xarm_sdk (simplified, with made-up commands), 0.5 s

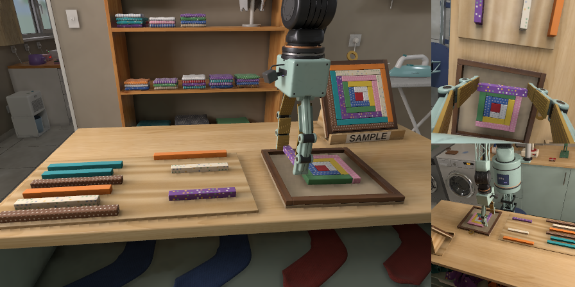R 729 97 59, 0 0 -100, 100 0 0, 128. Base. Camera 105 340 371, 91 -7 -40, -8 -100 0
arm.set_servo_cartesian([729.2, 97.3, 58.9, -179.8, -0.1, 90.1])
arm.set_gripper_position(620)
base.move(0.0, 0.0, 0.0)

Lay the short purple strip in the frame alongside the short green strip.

arm.set_servo_cartesian([729.4, 95.6, 52.1, -179.8, -0.1, 88.5])
arm.set_gripper_position(580)
base.move(0.0, 0.1, 0.0)
